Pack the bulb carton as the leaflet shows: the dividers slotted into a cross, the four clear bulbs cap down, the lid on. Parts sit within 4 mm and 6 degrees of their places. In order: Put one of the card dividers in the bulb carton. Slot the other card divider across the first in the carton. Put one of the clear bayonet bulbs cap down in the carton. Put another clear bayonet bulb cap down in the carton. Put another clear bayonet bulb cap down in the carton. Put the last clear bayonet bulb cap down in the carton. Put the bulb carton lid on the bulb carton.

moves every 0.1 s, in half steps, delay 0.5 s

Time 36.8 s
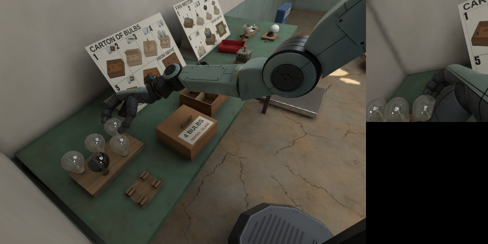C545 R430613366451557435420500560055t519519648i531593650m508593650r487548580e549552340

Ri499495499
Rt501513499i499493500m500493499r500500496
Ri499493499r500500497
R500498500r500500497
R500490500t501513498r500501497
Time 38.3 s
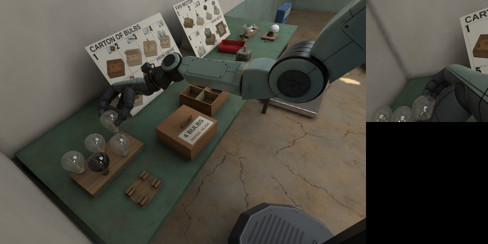C545 R430604366450558435420500560051t519520649i531590650m508591650r487550569e552554338

R519460515500520500500
R532452524500528500500
R542450531500530502500
R548452537502532502500
R551458540500534500500
R557462540500536500500
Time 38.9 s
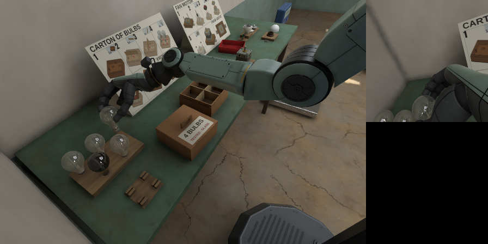C545 R432599367448558437423500564051t519520649i531590650m508591650r487551567e554556336

R561466540502536502500
R563472540502536502500
R563476540500536500500
R565484540500534500500
R565490542500534500500
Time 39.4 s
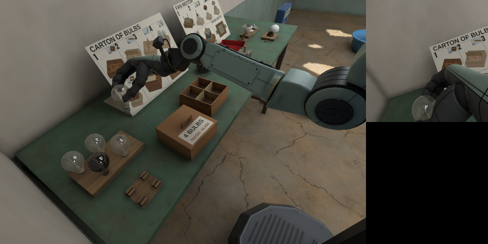C545 R444586378431558457447499585051t519520649i531590650m508591650r487551567e568563326

R567498543500536500500
R569504541502536500500
R571510541502536500500
R571516541502538500500
R571526541502538498500
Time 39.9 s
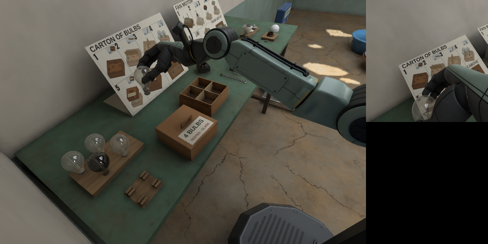C545 R462580390420557484479498598051t519520649i531590650m508591650r487551567e581566317

R571536543500536498500
R569548543500536500500
R566560538502536498500
R546560527502528498500
R523554516500518498500
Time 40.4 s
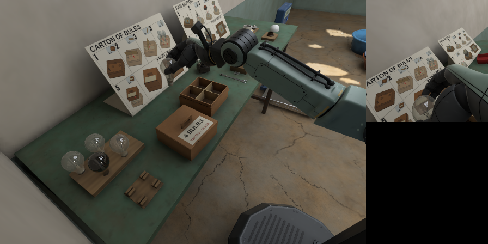C545 R482581403419557513514497599051t519520649i531590650m508591650r487551567e590567310

R510536507500510498500
hold
hold
hold
R502520500
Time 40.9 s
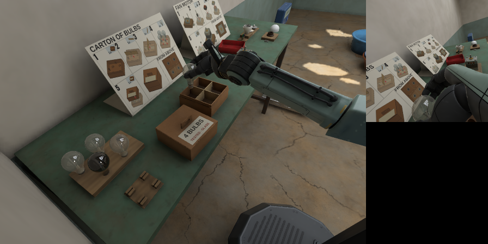C545 R499595413426557536542497591051t519520649i531590650m508591650r487551567e594567306

R502538500t500513498
R500544498500502500500
R500542498
R500532500
R502522500
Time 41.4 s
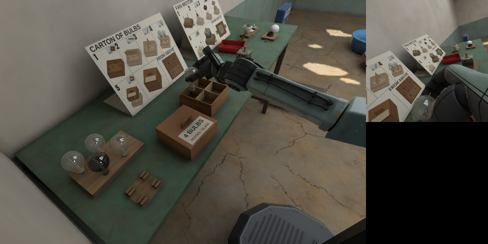C545 R500598414428557539545496589051t519520649i531590650m508591650r487551567e594567306

R500516500
R500516500498500500500
hold
R500502500
hold
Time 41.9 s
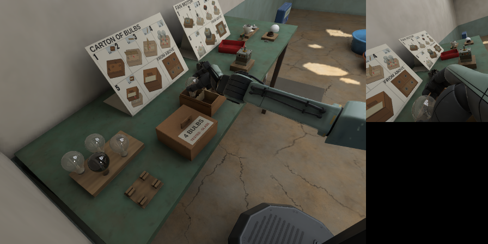C545 R500609414428557539545496589051t519520649i531590650m508591650r487551567e593567307

hold
R500504500
R500510500
R500510500
R500506500t500510499i500496500m500495499
R500500500t500503500i500499500m500498500
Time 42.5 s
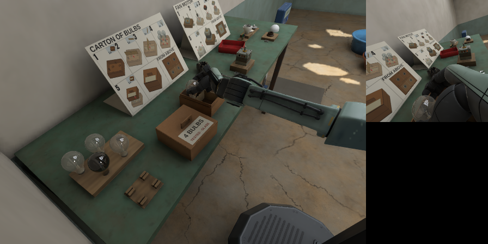C545 R500612414428558539545497589051t519520649i531590650m508591650r487551567e593567307

Rt500499500i500501500m500501500
hold
Rt500499500i500501500m500501500
Ri500501500m500501500
R500498500t500497500i500503500m500503500
Rt500494500i500507500m500506500r500499503
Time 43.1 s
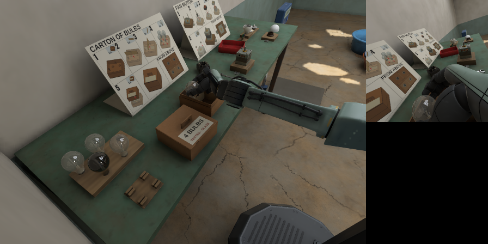C545 R500613414428558539545497589052t519520649i531590650m508591650r487551567e592567308

Rt500495500r500497507
Rr500497509
R500498500r500498508
R500480500t501500500r500500505
R498460498500498500500t501500500i500502500m500502500r500500503
R485446489500490500500t500499500
R469440478500480500500i500502500r500500501
